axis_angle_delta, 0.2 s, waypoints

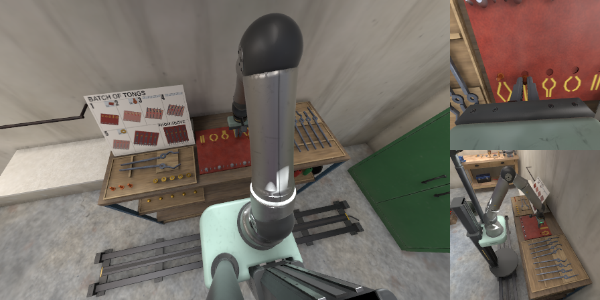R 469 -24 58, 0 0 -100, 0 100 0, 9. Base. Camera 0 137 685, 52 -10 -85, -19 -98 0

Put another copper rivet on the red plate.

position: -0.1 0.0 -0.9; gripper: 0.0
